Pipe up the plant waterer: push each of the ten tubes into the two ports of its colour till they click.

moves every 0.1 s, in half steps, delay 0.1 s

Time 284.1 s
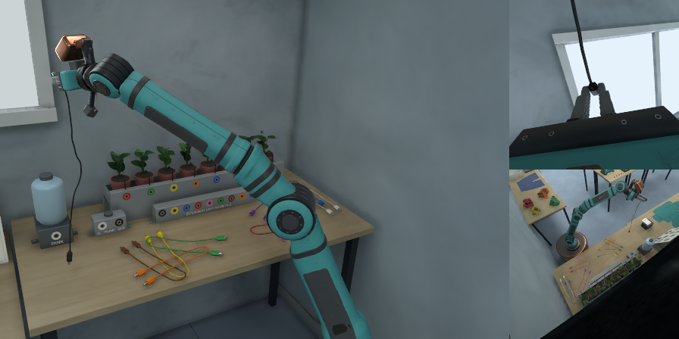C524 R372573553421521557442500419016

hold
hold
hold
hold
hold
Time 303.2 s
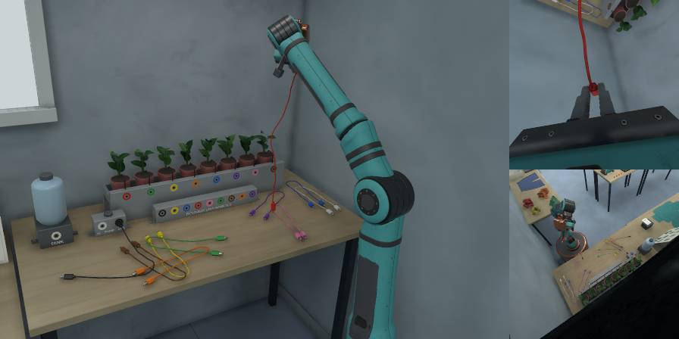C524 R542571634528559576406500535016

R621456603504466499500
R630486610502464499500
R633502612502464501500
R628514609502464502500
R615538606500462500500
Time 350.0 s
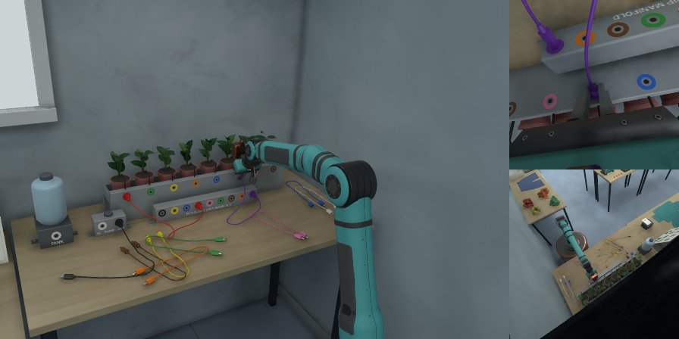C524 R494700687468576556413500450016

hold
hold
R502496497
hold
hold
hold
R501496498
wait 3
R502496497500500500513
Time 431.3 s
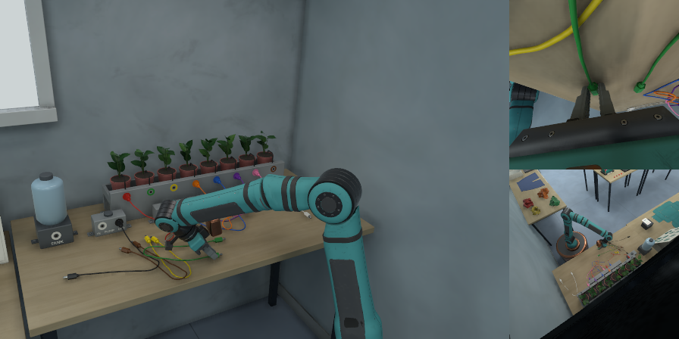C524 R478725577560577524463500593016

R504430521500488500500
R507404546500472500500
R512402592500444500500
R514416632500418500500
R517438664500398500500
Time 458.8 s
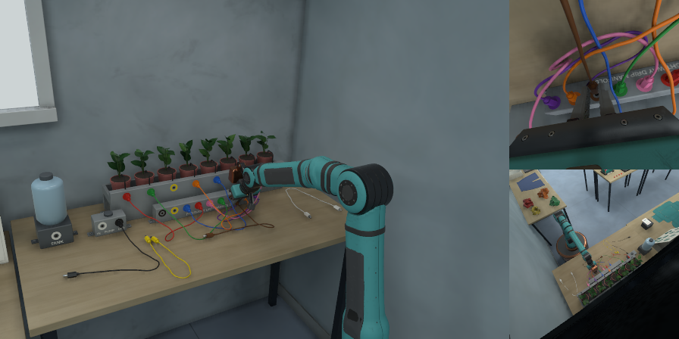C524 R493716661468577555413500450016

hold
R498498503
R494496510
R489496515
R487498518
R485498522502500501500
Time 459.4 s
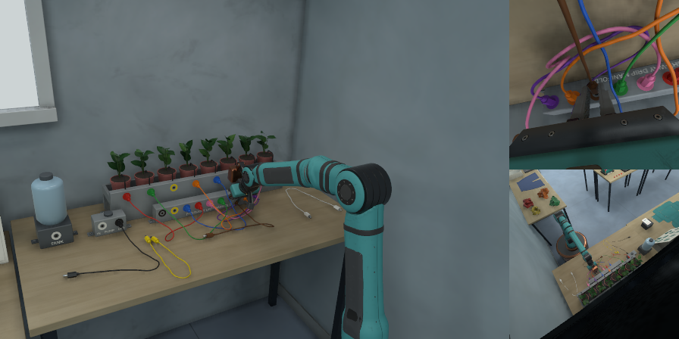C524 R492716662468577555413500450016

R485498526505500503500
R484496528507500504500
R483496529509500505500
R484494528
R487496523
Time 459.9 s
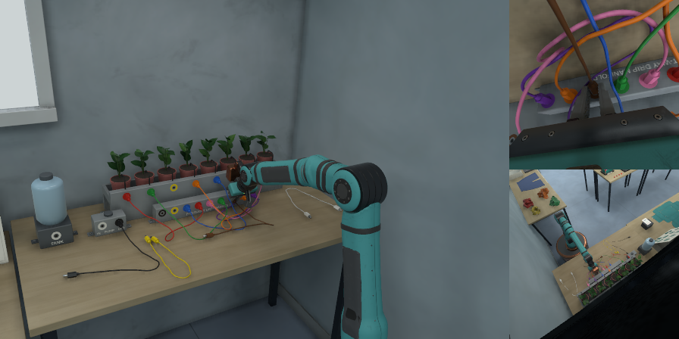C524 R490716666468576556413500450016

R493496508503500502500
R498498499500500500500
R500498496
hold
hold
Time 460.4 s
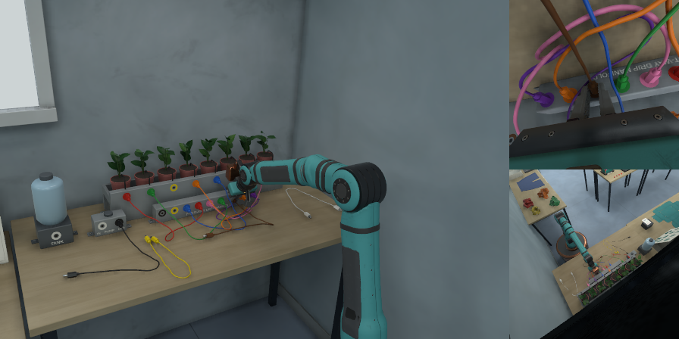C524 R490716666468577556413500450016

hold
R501496498
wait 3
R500496496500500500513
hold
hold
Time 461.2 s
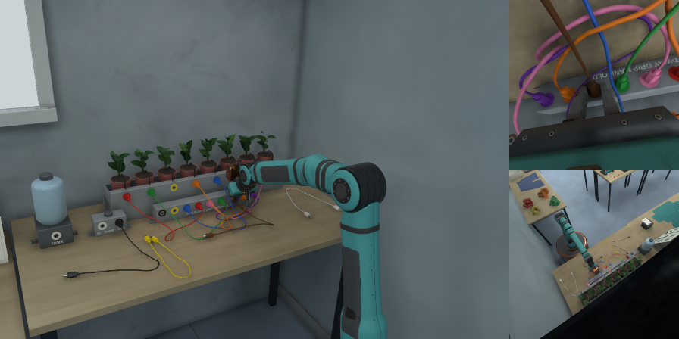C524 R490716666468577556413500450029

R501498498
hold
R503488495
R507472488499500502500
R512440470499494502500
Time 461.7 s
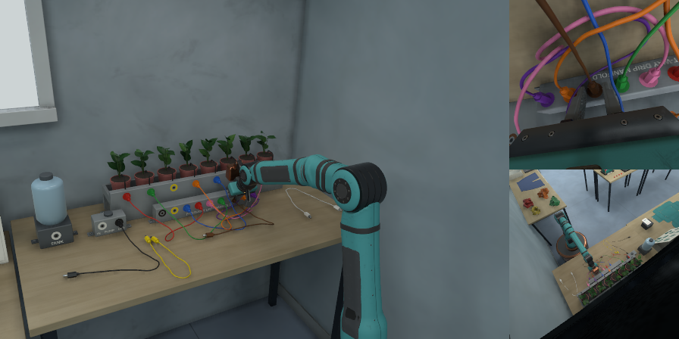C524 R490716666468577556413500450029

R516410452499488502500
R511402430502468501500
R498412415502450501500
R487430406500432500500
R478448400500418500500
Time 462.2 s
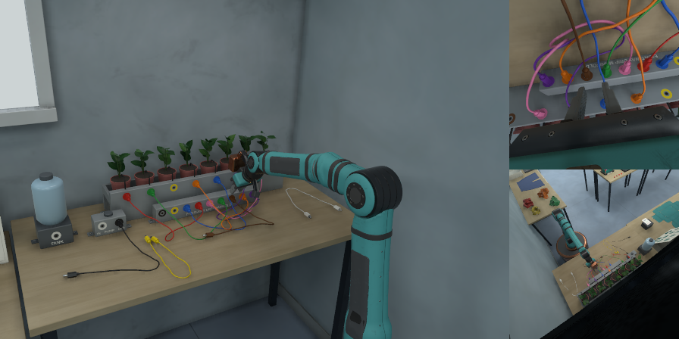C524 R492700654459577549423500436029

R473460396499408501500
R468468390500398503500
R464472379499388503500
R463472371499380503500
R465472364501374502500
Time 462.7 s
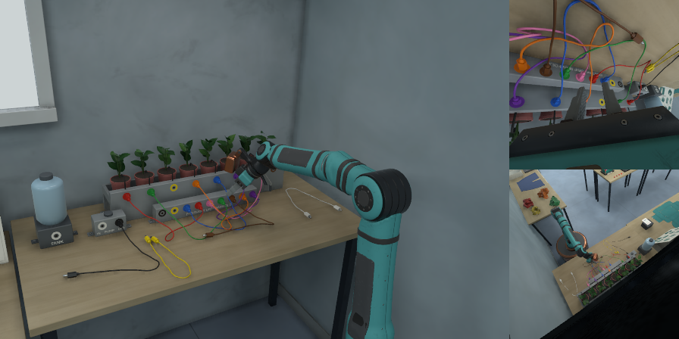C524 R486693633438577515477500403029

R470472367498374502500
R475474371498380502500
R481476388498394502500
R487482414497420501500
R494488444498446499500
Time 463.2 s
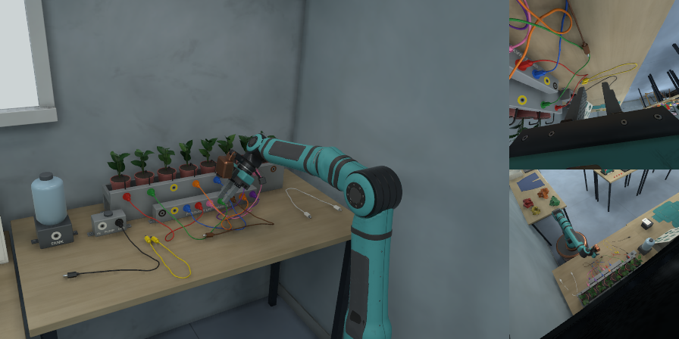C524 R481689611443576470548501412029

R497492469498470499500
hold
hold
hold
R496510502499504501500
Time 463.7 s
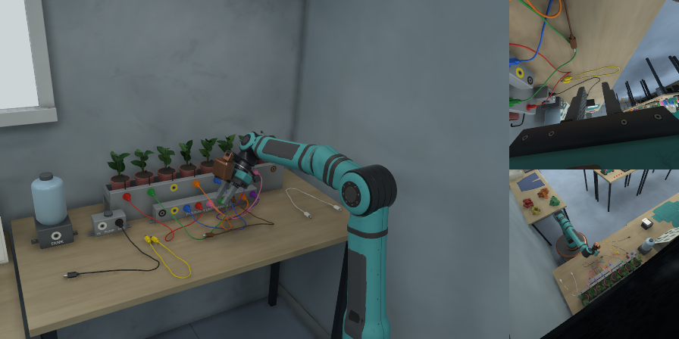C524 R480687604452576456568500426029

R487526505496510502500
R474556511493520507500
R461584516492528509500
R456604518491532511500
R458610518493530509500
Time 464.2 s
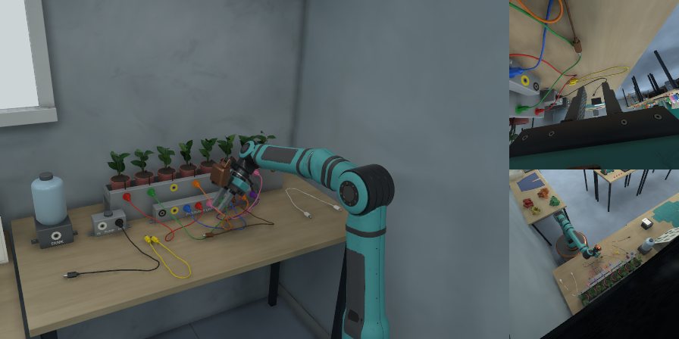C524 R476697606445573459560500420029

R472592512494522508500
R484570506
R495538501
hold
hold
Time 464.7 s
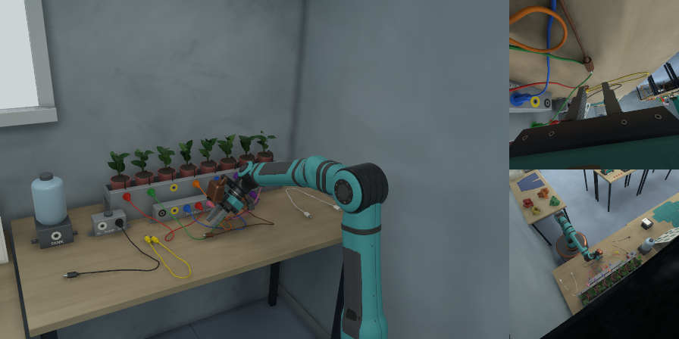C524 R471712608438569463550499413029

hold
hold
R503508499500500504495
R503522499498500508500
R502542501497498510500
R502556501496498511500
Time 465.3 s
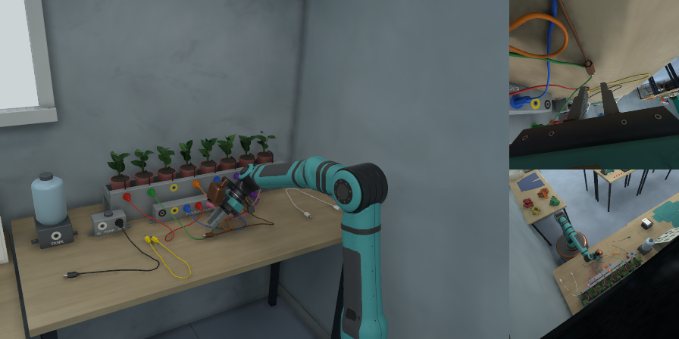C524 R471715608436568463550500413024

R502556501
R503546499497500505500
R503526499
hold
hold
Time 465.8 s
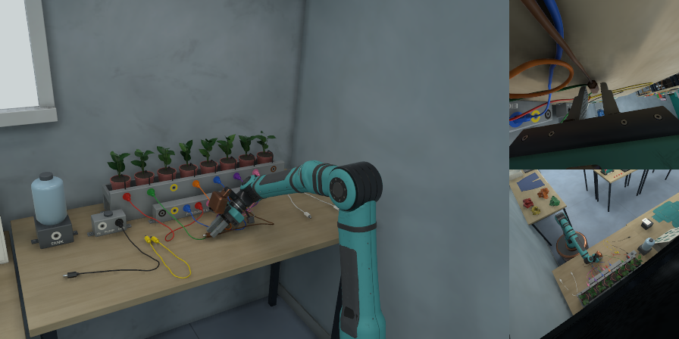C524 R471724609434564461551500414024

hold
hold
hold
hold
hold
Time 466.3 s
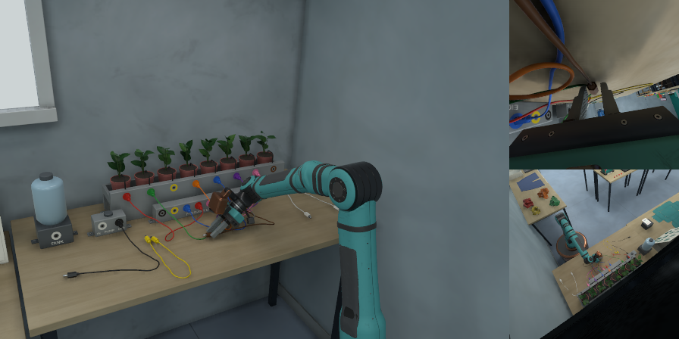C524 R471724609434564461551500414024

hold
hold
hold
hold
hold
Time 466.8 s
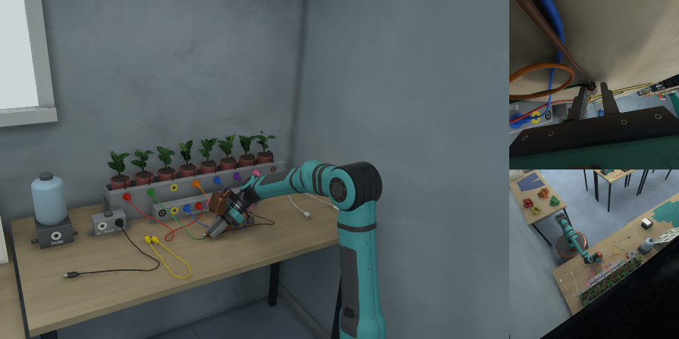C524 R471724609434564461551500414024

hold
hold
R501498498500500500476
hold
hold
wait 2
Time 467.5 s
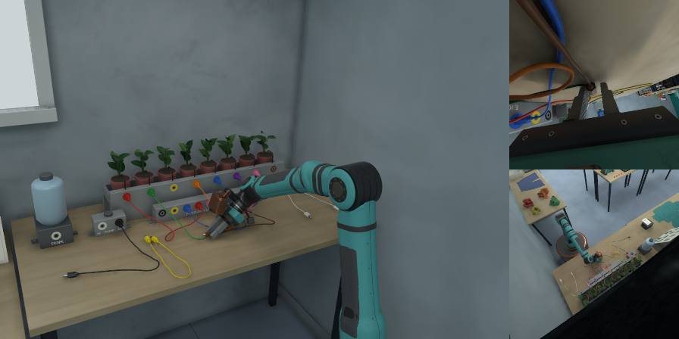C524 R471724609434564461551500414024

hold
hold
R504488500
R513476505
R531448518
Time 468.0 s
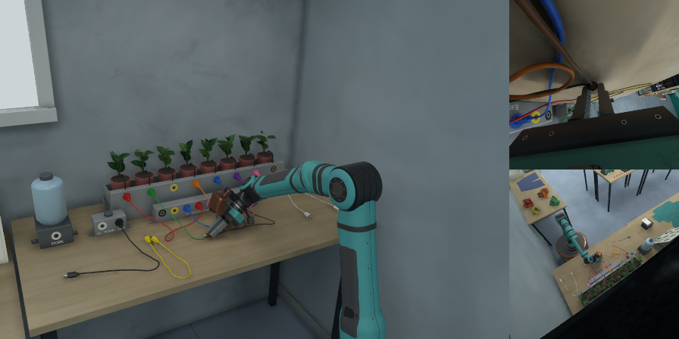C524 R471724609434564461551500414014

R549420531500504500500
R569398552500512500500
R584390570501522498500
R594402594502538497500
R598418614503554495500
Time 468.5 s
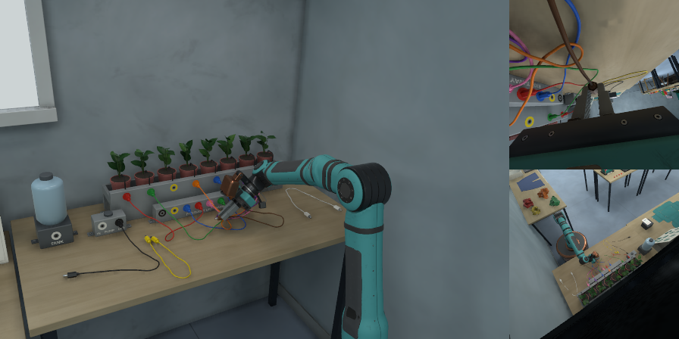C524 R483708618431564466544500410014

R601434630503568493500
R604446639503578493500
R606454645503582490500
R608460647502584490500
R611470648501586490500
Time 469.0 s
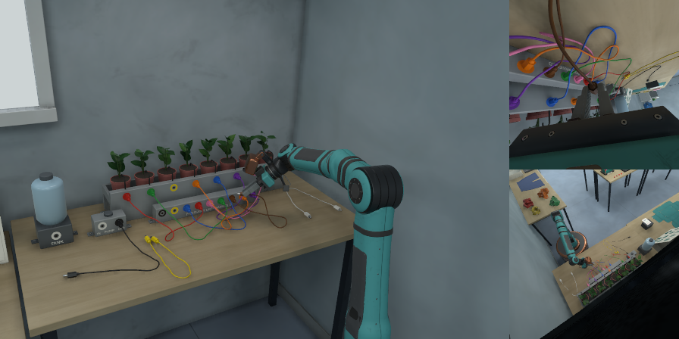C524 R501697641426567496505499400014

R613480649499588490500
R616490648499588492500
R616500649498588492500
R615508648499586492500
R613512650498586492500
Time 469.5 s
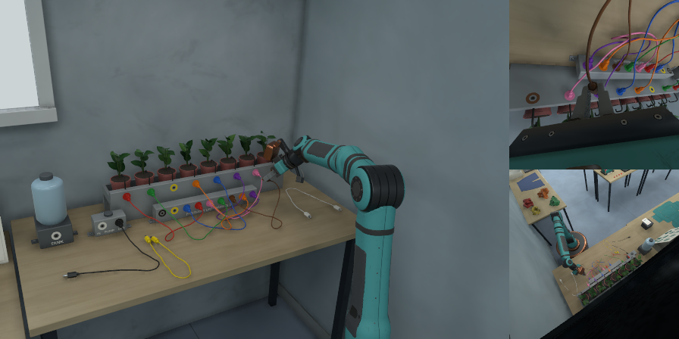C524 R525693673442572537445498417014

R591518647497576492500
R560526642497562494500
R524530617498540496500
R497528586501522498500
R488518549
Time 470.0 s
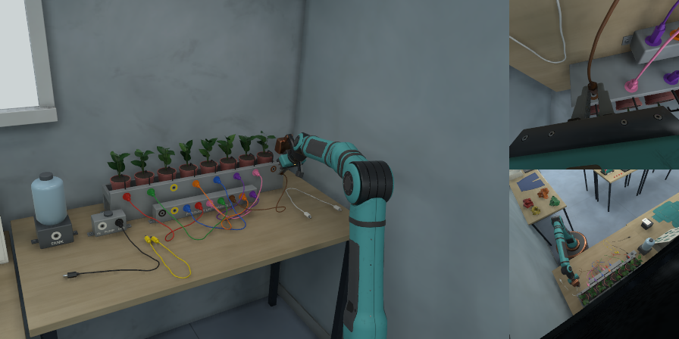C524 R539698700466576555415499448014

R488508523
hold
hold
hold
hold
hold
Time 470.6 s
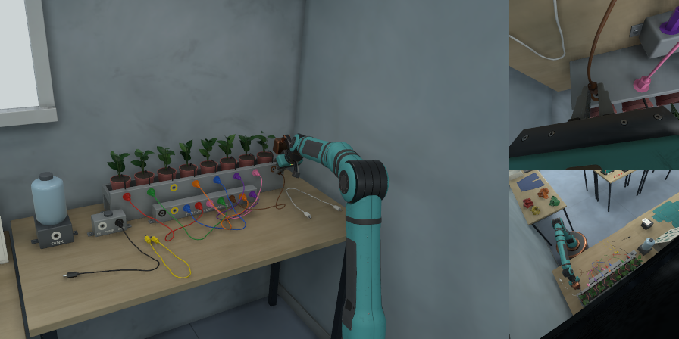C524 R538700705467575557413500450014

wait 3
R496496502503502502500
R493494508507504504500
R490496513
R488496516
R487498520504502500500
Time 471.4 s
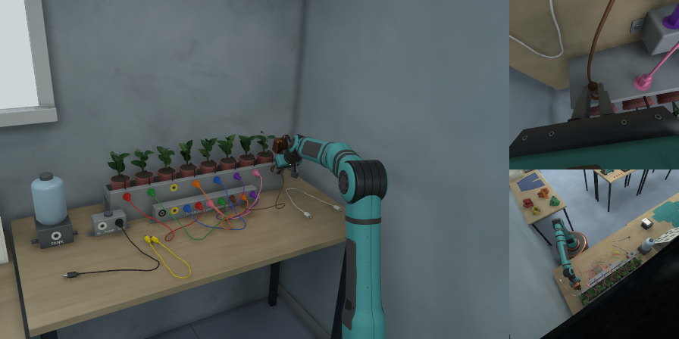C524 R537700706467574559413500451014

R484498525504500500500
R481498526505500503500
R480500528507500504500
R483500523
hold
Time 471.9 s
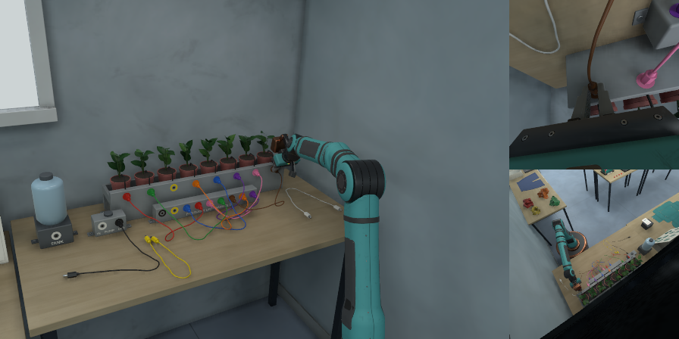C524 R535700710467573560413500452014

R494498506504500502500
R499496497500500500500
R502496496
hold
R500496496500500500500
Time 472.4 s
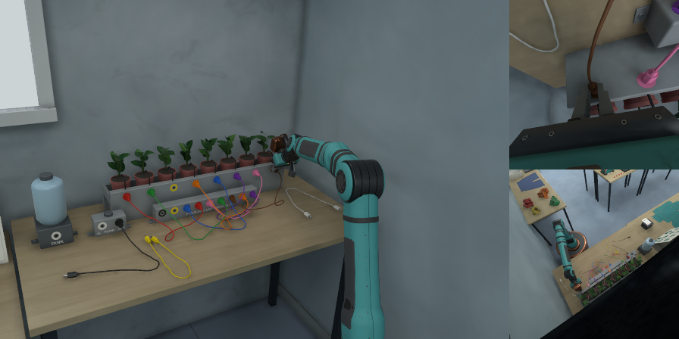C524 R535700710467573560412500452014

hold
hold
hold
R499496497500500500515
hold
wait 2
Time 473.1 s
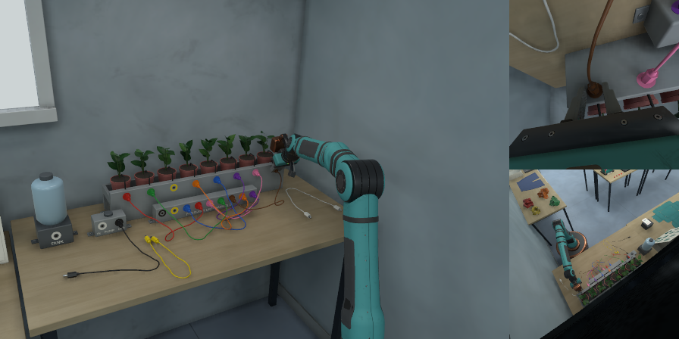C524 R535700710467573560412500452029

R502490492
R507480483
R504464459499498502500
R496446429499496502500
R468446400498492499500
R432460379498490499500
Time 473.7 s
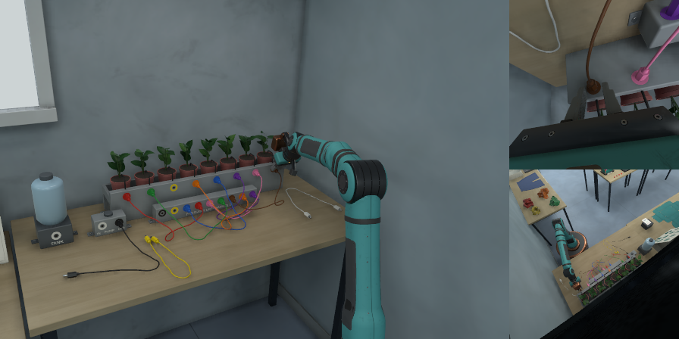C524 R535696706466573560413499451029

R398482372498486499500
R377500374498486499500
R370508375497484498500
R368512377497484498500
R366510376497484498500
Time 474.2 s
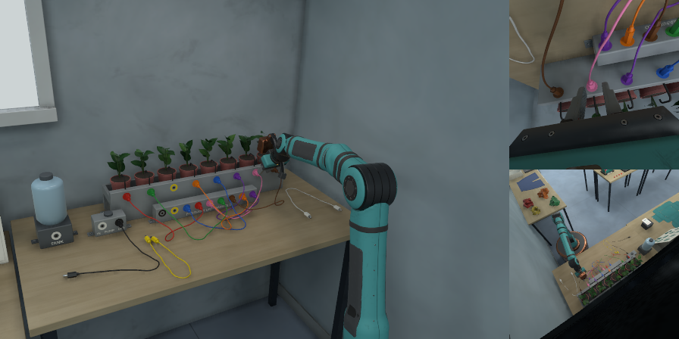C524 R517692682462574556417500444029

R367512377497484498500
R368512376497484498500
R368512376497484500500
R368512377497486500500
R367510378497488500500
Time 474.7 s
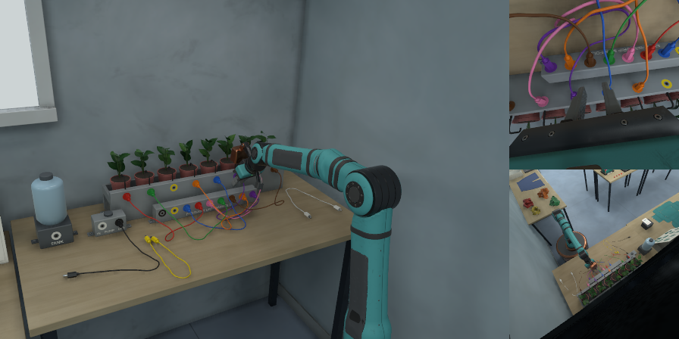C524 R491695659458575551423500436029

R368510377497490500500
R367512378497492500500
R367512378
R367512378500494500500
R368512380
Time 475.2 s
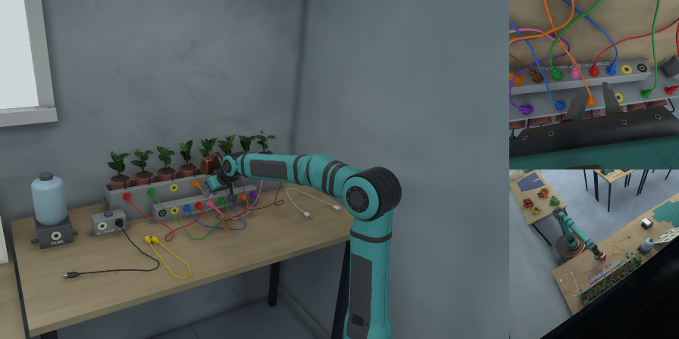C524 R465698635455576547427500431029

R369512380500494500500
R370512379
R369514380499494501500
R377524386
R390544398499496501500
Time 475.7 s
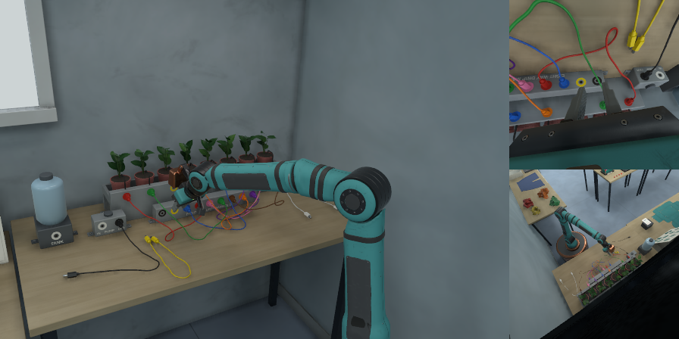C524 R439701611454576546429500429029

R419558423
R451560453
R479546478
R496526493
hold
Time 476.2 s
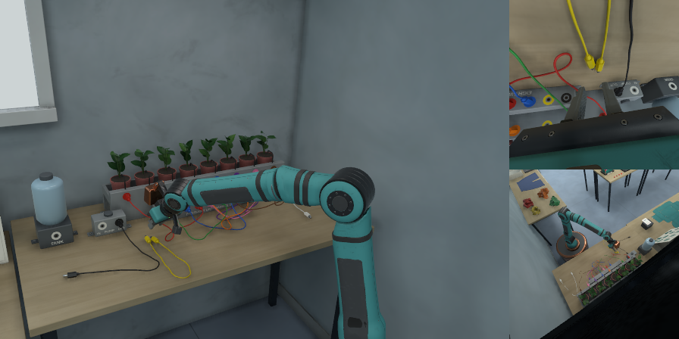C524 R423711597454576545430500428029

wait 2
R503498500
hold
R504498501
R506498503
hold
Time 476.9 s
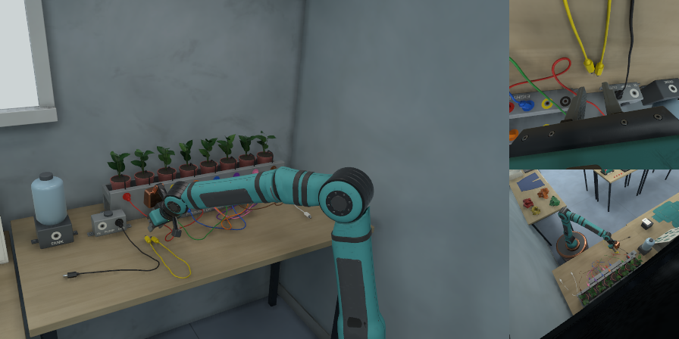C524 R423712597453576544431500428029

hold
hold
hold
R509510495499498499494
R513522490
R514542489
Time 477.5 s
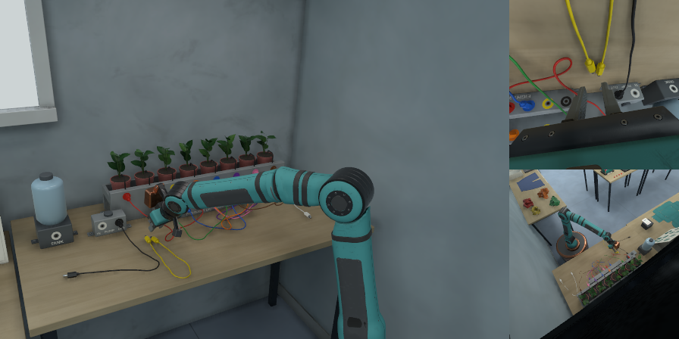C524 R423713597453577544431500428023

R512552492
R506554494
R506548497
R503534500
R501520501
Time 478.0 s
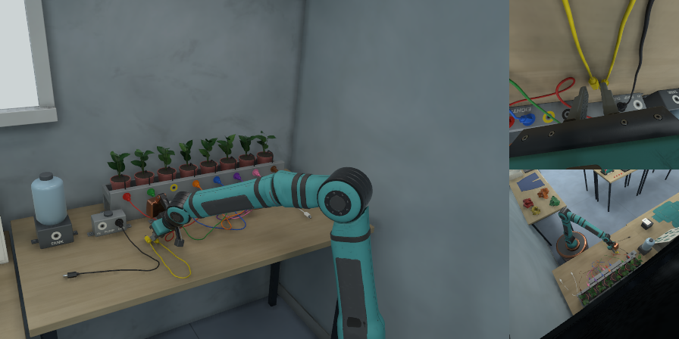C524 R425722596453577544431500427023

R498510504
R494502505
R493498507
R493496507
R496496507
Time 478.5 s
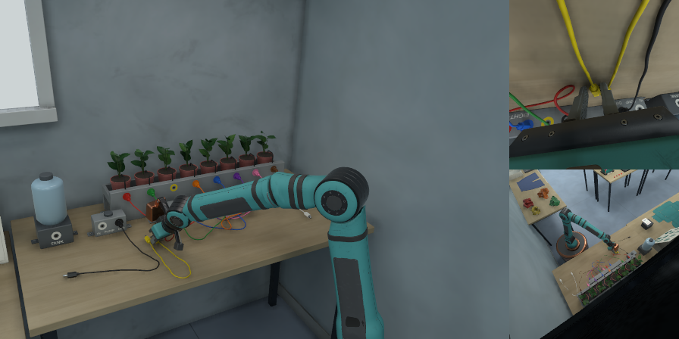C524 R424725597454577544431500427023

hold
hold
hold
hold
R501498499500500500477
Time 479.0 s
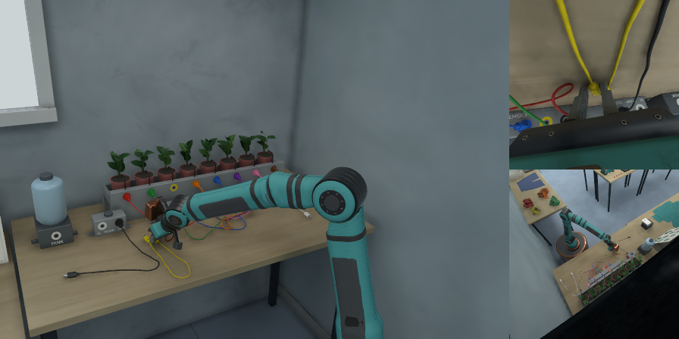C524 R423725597454577544431500427023

hold
hold
hold
R506490497
R512480492
R523456481
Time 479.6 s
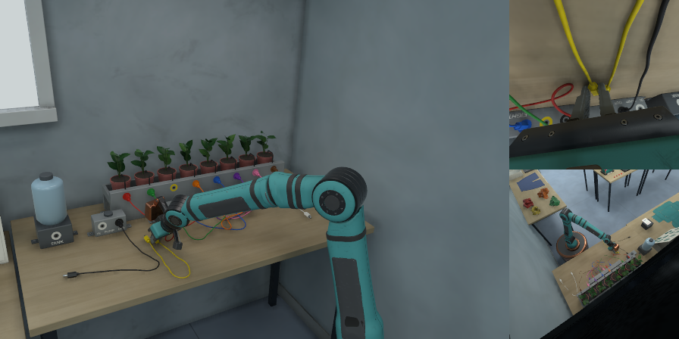C524 R423725597454577544431500427016

R539426466503500500500
R554398458503502500500
R565376458500504500500
R567378489499510499500
R561396544499518499500
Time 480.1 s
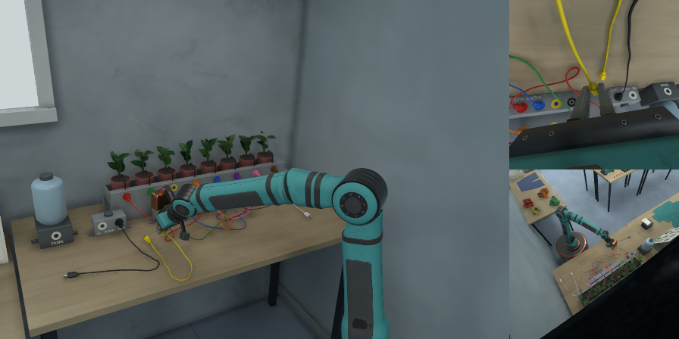C524 R430711591454577545431500428016

R547430599500526500500
R532464640500530500500
R520496656500532500500
R514524658500530500500
R508554637503526500500
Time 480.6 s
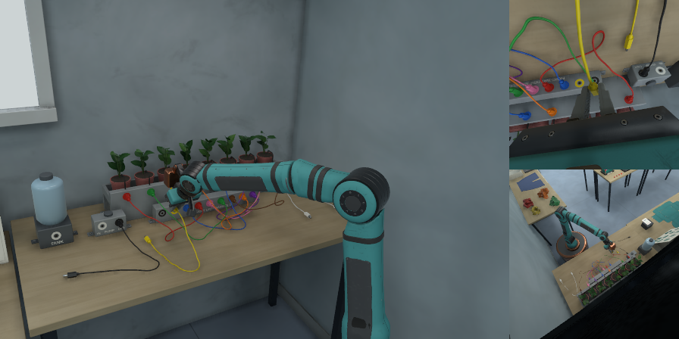C524 R439698611463578551419500441016

R504584606503520500500
R500594567
R500584535
R501556514
R500530504
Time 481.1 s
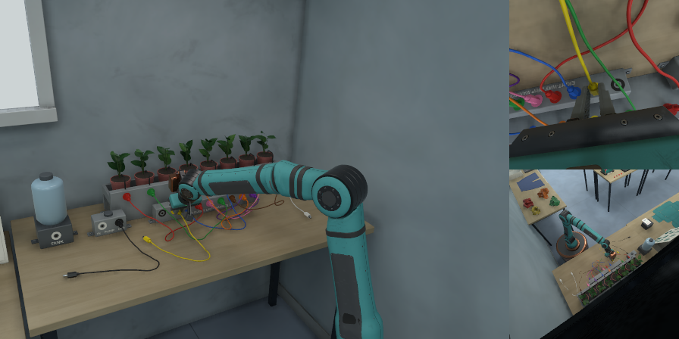C524 R439714629469577555413500450016

hold
hold
hold
R503496499
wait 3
R501496498
hold
hold
R499498506
R496498511
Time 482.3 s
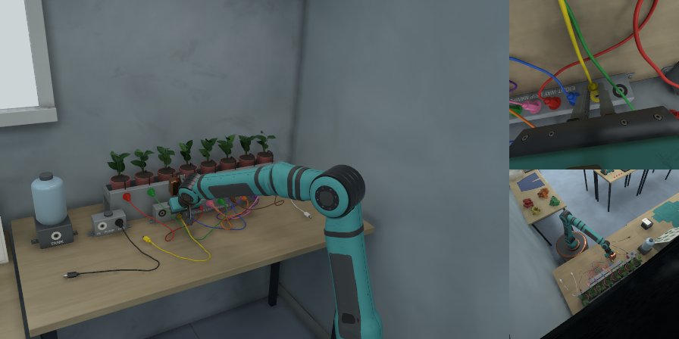C524 R439716629469577555413500450016

R492498518
R491498520
R489498524502500501500
R487498527503500502500
R486498529504500505500
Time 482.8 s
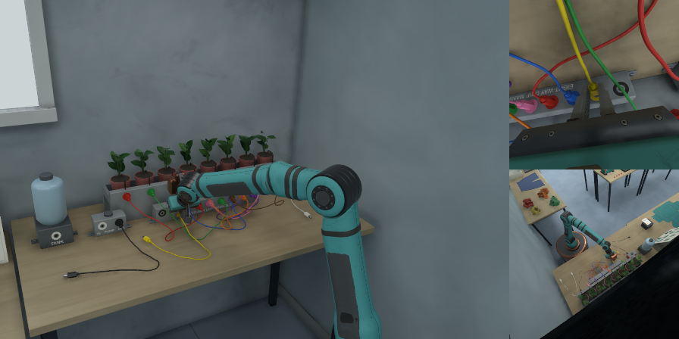C524 R437717632469577555413500450016

R485496530506500506500
R487496527508500507500
R488496525509500505500
R494496510503500502500
R501496498500500500500
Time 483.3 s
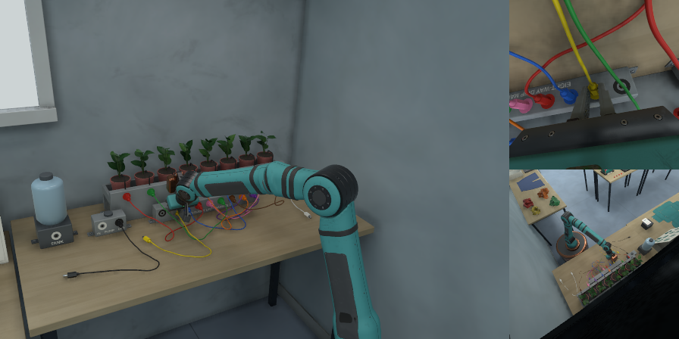C524 R436717635468577556413500450016

R502496497
R502496497500500500500
hold
hold
hold
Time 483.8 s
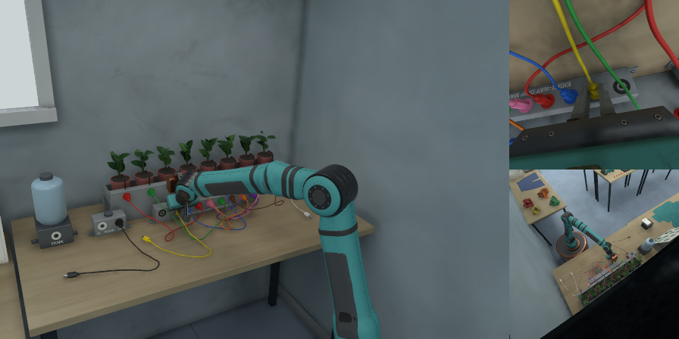C524 R436717635468577556413500450016

R503496499500500500513
hold
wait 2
R502496497
R506484494
R508468486
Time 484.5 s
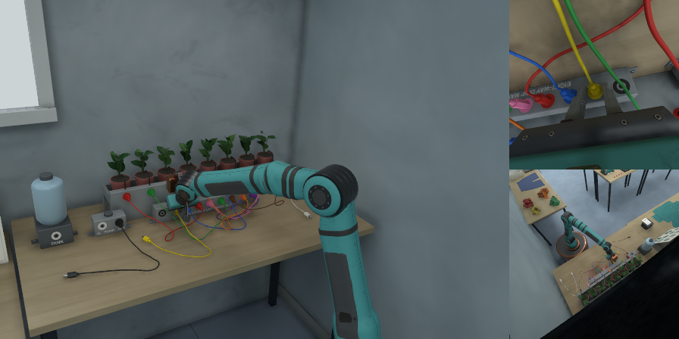C524 R436716634469577556413500450029

R515436469
R514412448
R496410417
R473426390
R446460372499498502500
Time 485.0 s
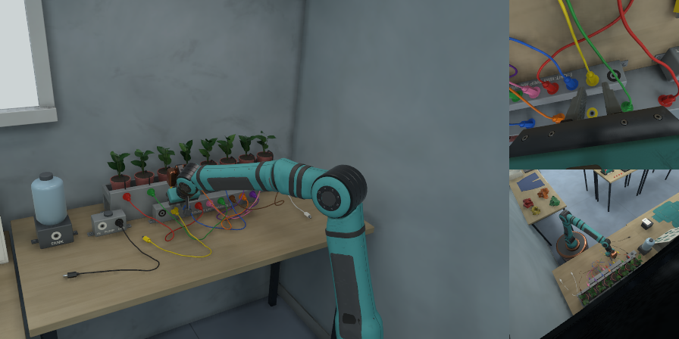C524 R438705628468577556413500450029

R428486364
R422504367
R425510378
R441508403
R459504432
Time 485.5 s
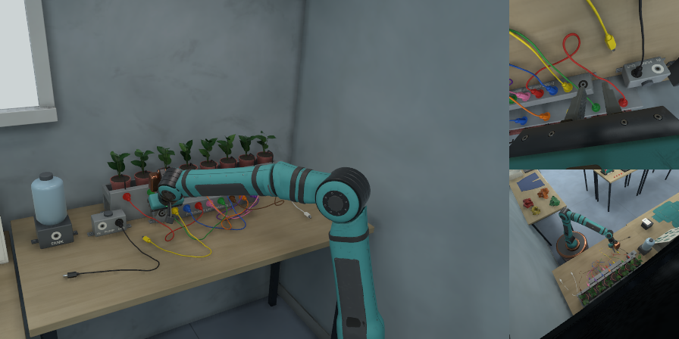C524 R425702602468577555414500450029

R478500462
hold
hold
hold
hold
